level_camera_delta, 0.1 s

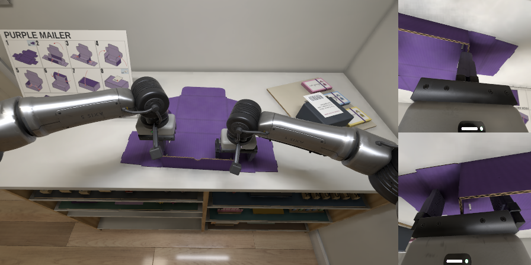R 112 504 303, 0 100 0, -100 0 2, 94. L -113 447 302, 0 100 -7, -100 0 2, 0. Base. Head 1 52. Camera 522, 0 79 61, 100 0 0

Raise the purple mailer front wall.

R500516500499500500500 L500482521506500500501 B500500500 E501500
